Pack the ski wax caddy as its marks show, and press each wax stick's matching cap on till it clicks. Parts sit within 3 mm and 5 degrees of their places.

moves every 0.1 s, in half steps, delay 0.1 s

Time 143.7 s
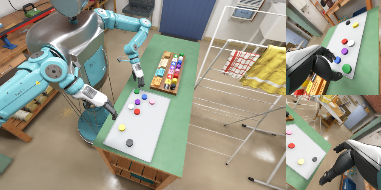C551 R464625327500600500595500469096t515488623i521606624m504606625e382603298 L498680417500600500448500585049t515485624i524421625m507421625e506628509

L498542494498514500500
L500522498
hold
hold
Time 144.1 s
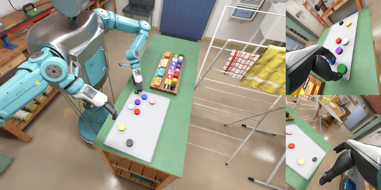C551 R464625327500600500595500469096t515488623i521606624m504606625e382603298 L497687415500600500455500589049t515485624i524421625m507421625e505632508

hold
L500512500
L498526500502500500500
L498534500
L500536500t500497500i500503500m500502500
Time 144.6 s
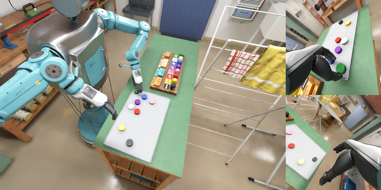C551 R464625327500600500595500469096t515488623i521606624m504606625e382603298 L497690415500600500455500589049t515485624i524421625m507421625e504633508

L500530502t500495500i500505500m500504500
L500522502t500495500m500504500
Lt500495500i500505500m500504500
Lt500496500i500505500m500504500
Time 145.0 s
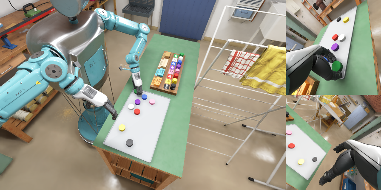C551 R464625327500600500595500469096t515488623i521606624m504606625e382603298 L497696416500600501455499589041t515481624i524425625m507425625e503637508

Lt500496500i500505500m500504500
L500500500t500496500i500505500m500504500
Lt500501500i500499500m500504501
Lm500504501
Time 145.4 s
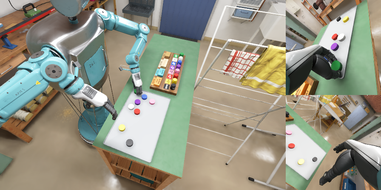C551 R464625327500600500595500469096t515488623i521606624m504606625e382603298 L497696416500600500455500589034t515479625i524429626m507430625e503637508

Lt501486497i499507498m499505498
Lt502471492i498515497m499510496
Lt502474493i499512497m499508496
Lt502475493i499512497m500510496
L500498500t502474492i498513496
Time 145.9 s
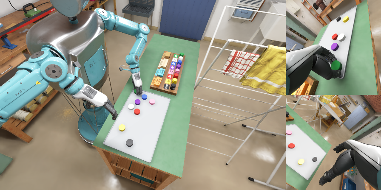C551 R464625327500600500595500469096t515488623i521606624m504606625e382603298 L497696416500600500455500589031t515476624i524430625m506431625e503637508

L500484500m500511496
L502466502
L510442510
L520424522500498500500e510446526
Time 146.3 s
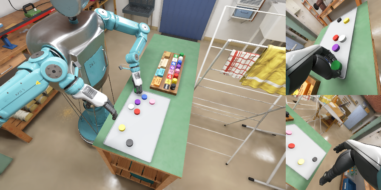C551 R464625327500600500595500469096t515488623i521606624m504606625e382603298 L497692416500600500455500589030t515476624i524430625m506431625e504633509

L537424539500492500500e503440544
L553434555500482500500e491446558
L565456569500478500500e477462568
L571476575500476500500e469468571
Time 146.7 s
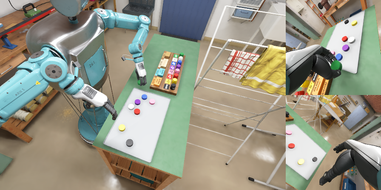C551 R464625327500600500595500469096t515488623i521606624m504606625e382603298 L506677425500600500447500585030t515476624i524430625m506431625e502622521

L576492579500474500500
L576498579500472500500
L576500579500472500500
L576500579500474500500
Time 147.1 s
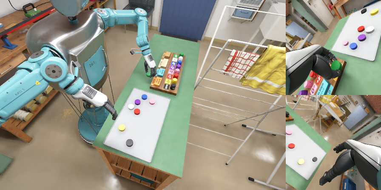C551 R464625327500600500595500469096t515488623i521606624m504606625e382603298 L520675440500600500434500575030t515476624i524430625m506431625e496619531

L574500581500476500500
L574500579500478500500t502473491i498514496m500512495
L576500579500480498500t502471490i498515496m500513495
L576502579500480498500t503469490i498516496
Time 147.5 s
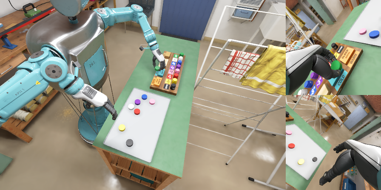C551 R464625327500600500595500469096t515488623i521606624m504606625e382603298 L536675456500600499422500562030t515476624i524430625m506431625e490616539

L576500581500482500500t503466487i498518495m500515494
L576500579500482500500t504464486i498519494m500516493e492486510
L576500579500482498500
L576500579502482498500
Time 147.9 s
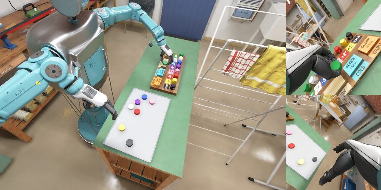C551 R464625327500600500595500469096t515488623i521606624m504606625e382603298 L552675473500600499414500551030t515476624i524431625m506431625e486614543

L574498579502482500500
L574500579500480500500
L576500579500480500500
L576500581500480498500
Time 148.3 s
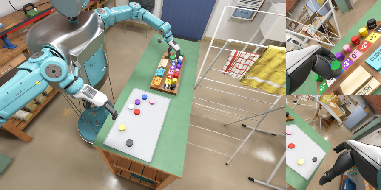C551 R464625327500600500595500469096t515488623i521606624m504606625e383603298 L567675490500600499408500539030t515476624i525431625m507431625e487614542

L574502579500482498500
L574506579500482498500
L569514573502480500500
L561520565502480500500
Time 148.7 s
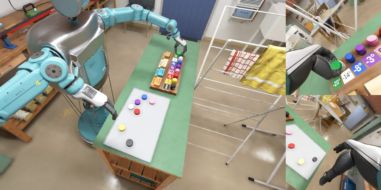C551 R464625327500600500595500469096t515488623i521606624m504606625e383603298 L583675507500600499403501526030t515476624i525431625m507431625e492616537

L541520543502482498500
L520518522500484498500
L506512508t504468488i497517495m499515494
Lt503475492i497514497m499511496
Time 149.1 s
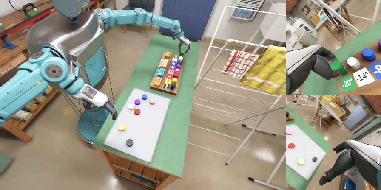C551 R464625327500600500595500469096t515488623i521606624m504606625e383603298 L592680516501600498401501512030t515476624i525431625m507431625e498619529

hold
hold
L500502500i498514496
L500504502498500500500
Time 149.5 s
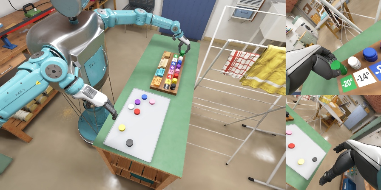C551 R464625327500600500595500469096t515488623i521606624m504606625e383603298 L592680517501600499401501512030t515476624i524430626m506431625e498619529

L500508502
L500510500e504498496
L500512498500500502500
L500510500
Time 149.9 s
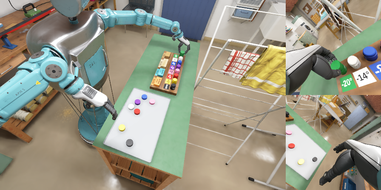C551 R464625327500600500595500469096t515488623i521606624m504606625e382603298 L592682517501600498401501512030t516476624i524430626m506431625e498619528

L498512500
L500510500
L500512500
L500512500
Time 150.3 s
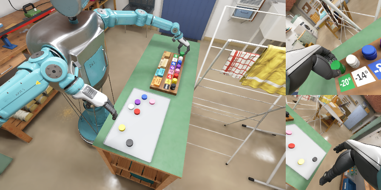C551 R464625327500600500595500469096t515488623i521606624m504606625e382603298 L592684517500600498401500512030t516476624i524430626m506431625e499620528

L500514500t502474491i498515495m500512495
L500518500t503470490i497517495m500514495
L500522500t503466487i497518494m500515494
L498524500t504464486i497519494m500515494
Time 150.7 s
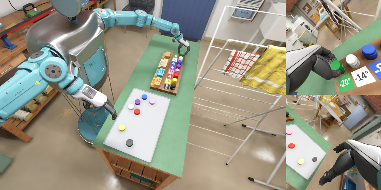C551 R463625327500600500595500469096t515488623i521606624m504606625e382603298 L593685517501600498401501512030t515477624i524431625m506432624e499621527

L498526500
L502502500500500502500i498518495
L500500500
hold
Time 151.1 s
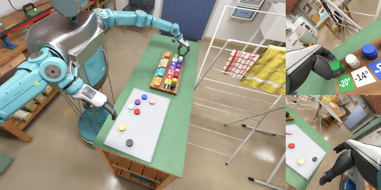C551 R463625327500600500595500469096t515488623i521606624m504606625e382603298 L592685517500600498401501512030t515476624i524431625m506431624e499621527

hold
L500504500
hold
Lt502478494i498511497m500510497
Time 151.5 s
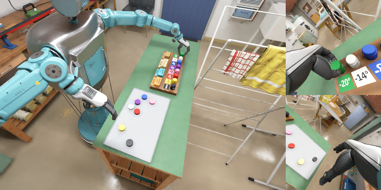C551 R464625327500600500595500469096t515488623i521606624m504606625e382603298 L593685517500600497401501512030t515476624i524431625m506431624e499621527

L498502498t500496500i500502500m500502500
Lt500501500i500499500m500499500
Lt500501500i500498500m500498500
Lt500501500i500498500m500498500
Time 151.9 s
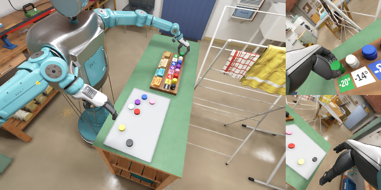C551 R464625327500600500595500469096t515488623i521606624m504606625e382603298 L592684517500600497401501512033t515478624i524430625m506430625e499621527

Lt500502500i500498500m500498500
L500502500t500506500i500494500m500494500
Lt500505500m500492500
Lt500503500i499497500m500495500
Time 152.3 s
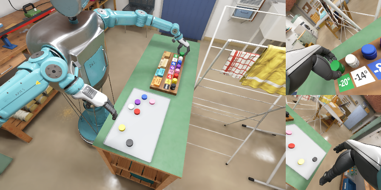C551 R464625327500600500595500469096t515488623i521606624m504606625e382603298 L592685517500600498401500512041t515482624i524425625m506425625e499621527

Lm500500501
L500494498t500502500i500498500m500500501
L496478494i500498500
L486466480500504500500m500499500
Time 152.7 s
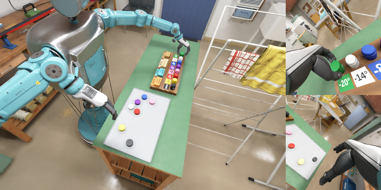C551 R464625327500600500595500469096t515488623i521606624m504606625e382603298 L592684516500600497401500512047t515484624i524422625m506422626e499621528

L465460457502508500500
L449464431502512500500
L436476417500512500500
L432488409498512500500
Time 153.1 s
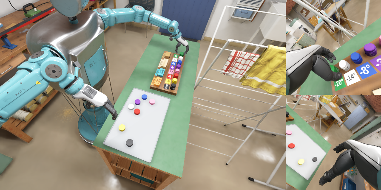C551 R464625327500600500595500469096t515488623i521606624m504606625e382603298 L584676506501600499402501518048t515485624i524421625m506422626e494616535

L430496407500512502500
L430500405500512502500e490492510
L430500405500512502500e498494502
L430500407500512502500e502498498
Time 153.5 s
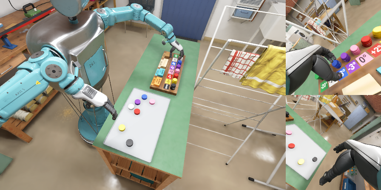C551 R464625327500600500595500469096t515488623i521606624m504606625e382603298 L570676486500600499403501526048t515485624i524421625m506422626e490615539

L430500407500512500500
L430500405500512500500
L430500405498512502500
L430502407498512502500
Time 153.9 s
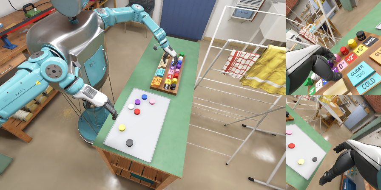C551 R464625327500600500595500469096t515488623i521606624m504606625e382603298 L553675464500600499406501535048t515485624i524421625m506422626e493616536

L430502407500510500500e529508463
L432500407500510500500
L432498407500512500500
L430500407500514502500
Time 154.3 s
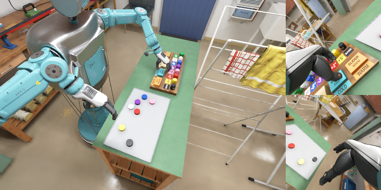C551 R464625327500600500595500469096t515488623i521606624m504606625e382603298 L540675447500600499409501541048t515485624i524421625m506422626e498618530

L430500407500514500500
L430500407500512500500e535514423
L430500407500512500500e532512415
L432500407500512500500e528512409
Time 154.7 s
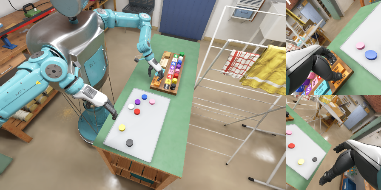C551 R464625327500600500595500469096t515488623i521606624m504606625e383603298 L525675427500600499413501550048t515485624i524421625m506422626e505622516

L430502407502512502500
L430504407502512500500
L430508407500512500500
L434520413500512500500e498522404
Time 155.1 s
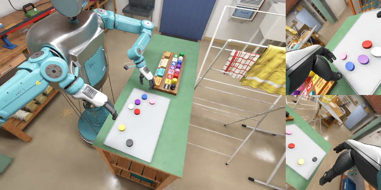C551 R464625327500600500595500469096t515488623i521606624m504606625e383603298 L510676408500600500418500557048t515485624i524421625m506422626e510625496

L443538423500512500500e492526418
L455550441500512500500e487530438
L473550467498510500500e487528470
L490538486498506500500
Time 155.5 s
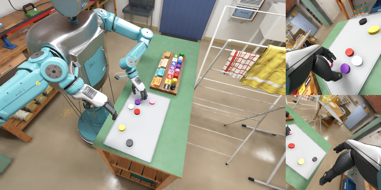C551 R464625327500600500595500469096t515488623i521606624m504606625e382603298 L499685392500600500423500564049t515485624i524421625m506422626e508632477

hold
L500506500
hold
hold
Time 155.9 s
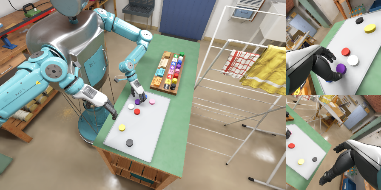C551 R464625327500600500595500469096t515488623i521606624m504606625e382603298 L499688392500600500424500565049t515485624i524421625m506422626e507633477

hold
hold
hold
L502500502
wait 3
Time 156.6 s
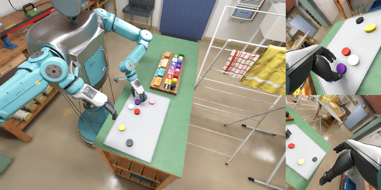C551 R464625327500600500595500469096t515488623i521606624m504606625e382603298 L499688392500600500424500565049t515485624i524421625m506422626e507633477

L500512500
L500524500
L500532498
L500532498t500497500i500503500m500503500
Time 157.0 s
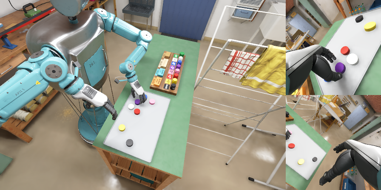C551 R464625327500600500595500469096t515488623i521606624m504606625e382603298 L499692392500600500424500565049t515485624i524421625m506422626e506635477

L500528500t500494500i500505500m500506500
L500520500i500505500
L500512500t500495500i500505500m500506500
Lt500496500i500505500m500506500
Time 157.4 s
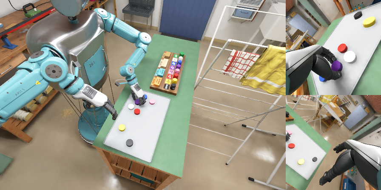C551 R464625327500600500595500469096t515488623i521606624m504606625e382603298 L499696392500600500424500565039t515480624i524426625m506427626e505638477

Lt500496500i500505500m500506500
Lt500501500i500505500m500501500
Lt500498500i500501500m500502499
Lt501484497i499506499m500508497
